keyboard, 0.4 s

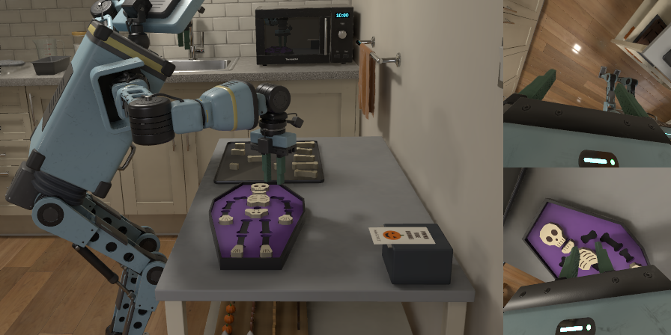R 43 483 1386, 1 100 0, 79 -1 -61, 30. L -276 234 2311, 0 100 0, 32 0 -95, 110. Base. Camera 555, -1 31 95, 100 3 0

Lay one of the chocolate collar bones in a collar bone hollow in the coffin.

R> d8 w93 e10
